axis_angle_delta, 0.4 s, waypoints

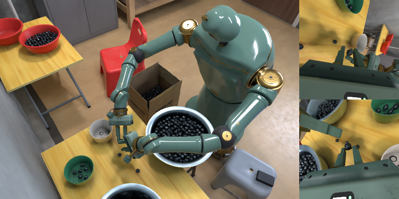R 775 -58 602, 40 61 -69, 69 -69 -21, 22. L 799 -12 636, 28 -65 -70, -6 -75 66, 26. Camera 1017 454 1580, -40 -50 -77, -79 61 2

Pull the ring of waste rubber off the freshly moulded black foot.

right position: 0.0 0.0 0.0; rotation: -0.26 -0.91 0.33 0.1; gripper: 1.4
left position: 0.0 -0.5 -0.3; rotation: 0.42 -0.90 0.12 0.3
